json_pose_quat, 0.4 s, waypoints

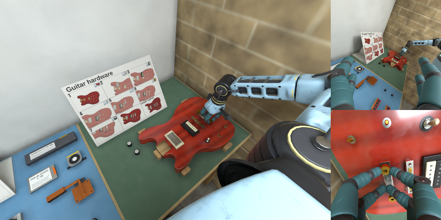R 351 -498 77, 12 -2 -99, 19 98 0, 12, tips 19 -15 131, 19 13 130, -19 7 128, -19 -6 128. L 353 362 359, 36 -92 -14, -85 -38 37, 112, tips 19 66 131, 19 -66 131, -19 -66 131, -19 66 131. Base. Head -38 49. Camera 115 -48 664, 52 -40 -76, -61 -79 0
{"right": {"position": [0.351, -0.498, 0.077], "rotation": [0.061, 0.094, 0.994, -0.005], "gripper": 0.012, "thumb": [0.019, -0.015, 0.131], "index": [0.019, 0.013, 0.130], "middle": [-0.019, 0.007, 0.128], "ring": [-0.019, -0.006, 0.128]}, "left": {"position": [0.353, 0.362, 0.359], "rotation": [0.468, 0.693, -0.300, 0.460], "gripper": 0.112, "thumb": [0.019, 0.066, 0.131], "index": [0.019, -0.066, 0.131], "middle": [-0.019, -0.066, 0.131], "ring": [-0.019, 0.066, 0.131]}, "base": [0.000, 0.000, 0.000], "head": [-0.657, 0.854]}

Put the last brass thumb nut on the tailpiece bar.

{"right": {"position": [0.342, -0.510, 0.078], "rotation": [0.054, 0.475, 0.878, -0.027], "gripper": 0.000, "thumb": [0.019, -0.008, 0.128], "index": [0.018, 0.000, 0.125], "middle": [-0.019, 0.003, 0.127], "ring": [-0.019, -0.002, 0.126]}, "left": {"position": [0.352, 0.362, 0.360]}}
